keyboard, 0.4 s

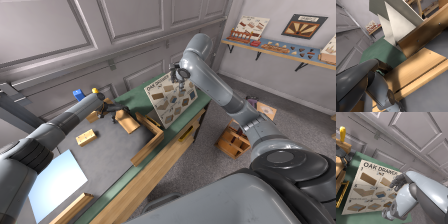R 49 332 479, 2 100 1, -33 0 94, 60, tips 17 9 124, 27 85 125, 6 85 124, -16 86 121. L -323 610 491, 7 100 -2, -70 3 -72, 96, tips 17 13 122, 29 -106 123, 6 -107 125, -18 -107 121. Base. Camera 636, 0 75 66, 100 0 0

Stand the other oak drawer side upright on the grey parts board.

L> s1 x11 thumb 0 -13 2 index 0 5 2 ring 0 6 0
